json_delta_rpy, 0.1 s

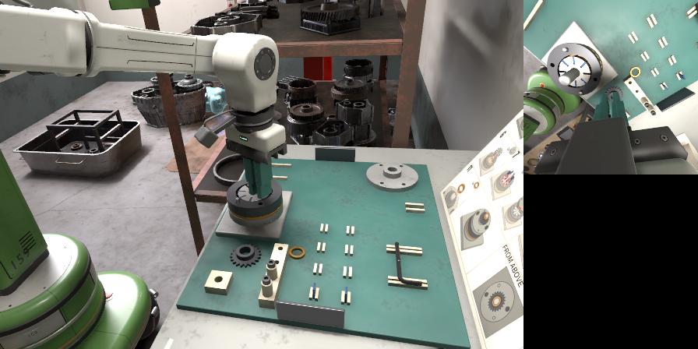R 741 -100 135, 0 0 -100, 86 -51 0, 9. Base. Camera 893 -651 507, -22 83 -52, 97 21 -8

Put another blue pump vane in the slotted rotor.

{"arm": {"position": {"x": 15.2, "y": -18.1, "z": -8.6}, "rotation": {"roll": 0.2, "pitch": 0.1, "yaw": 4.2}}}
